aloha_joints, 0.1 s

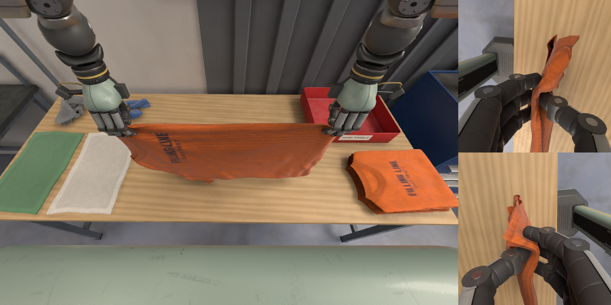R joints 135 46 -130 114 -78 32 -31, 449 -284 1189, -14 0 -99, -99 0 14, 1, tips 0 -13 144, 23 -4 144, 0 6 148, -23 -1 145. L joints 135 45 -131 114 -77 32 -31, 448 283 1188, -15 0 -99, 99 -1 -15, 2, tips 0 13 145, 23 -1 145, 0 -7 147, -23 -3 146. Torso joints 867. Base. Head 0 57. Camera 125 0 1580, 54 0 -84, 0 -100 0
[2.362, 0.792, -2.280, 1.994, -1.346, 0.566, -0.540, 0.02, 0.000, 0.013, 0.145, 0.023, -0.001, 0.145, 0.000, -0.007, 0.147, -0.023, -0.003, 0.146, 2.359, 0.802, -2.268, 1.996, -1.356, 0.556, -0.535, 0.01, 0.000, -0.013, 0.144, 0.023, -0.004, 0.144, 0.000, 0.006, 0.148, -0.023, -0.001, 0.145, 0.867, 0.000, 0.000, 0.000, 0.000, 1.000]

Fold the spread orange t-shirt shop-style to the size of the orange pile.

[2.481, 0.749, -2.342, 1.987, -1.358, 0.694, -0.567, 0.00, 0.000, -0.002, 0.138, 0.023, 0.004, 0.142, 0.000, 0.004, 0.143, -0.023, 0.004, 0.143, 2.481, 0.762, -2.329, 1.992, -1.369, 0.681, -0.561, 0.00, 0.000, 0.001, 0.139, 0.023, -0.005, 0.143, 0.000, -0.006, 0.143, -0.023, -0.006, 0.143, 0.867, 0.000, 0.000, 0.000, 0.000, 1.000]
